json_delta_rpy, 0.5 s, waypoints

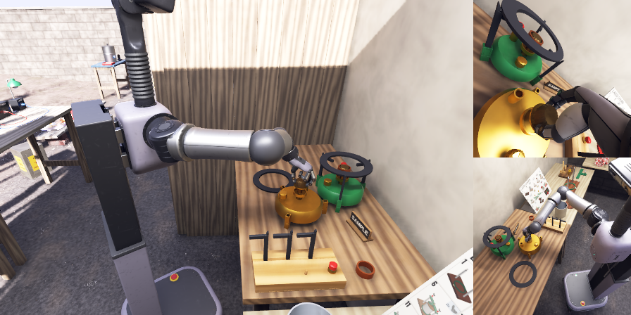R 512 -263 147, 0 1 -100, 63 -78 -1, 33, tips 13 15 105, 20 61 105, 5 62 105, -8 36 47. Base. Camera -122 -831 697, 46 75 -48, 85 -53 -1

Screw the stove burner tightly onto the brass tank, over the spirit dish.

{"arm": {"position": {"x": -2.2, "y": -1.0, "z": -1.3}, "rotation": {"roll": -0.8, "pitch": -0.3, "yaw": -70.6}, "grip": 0.23, "thumb": {"thumb_x": 1.7, "thumb_y": 21.6, "thumb_z": -5.1}, "index": {"index_x": -1.4, "index_y": -11.4, "index_z": -2.7}, "middle": {"middle_x": -0.4, "middle_y": -11.3, "middle_z": -3.6}, "ring": {"ring_x": 0.0, "ring_y": 0.0, "ring_z": -0.1}}, "base": {"forward": 0.1, "left": 0.1, "turn_left": 0.0}}
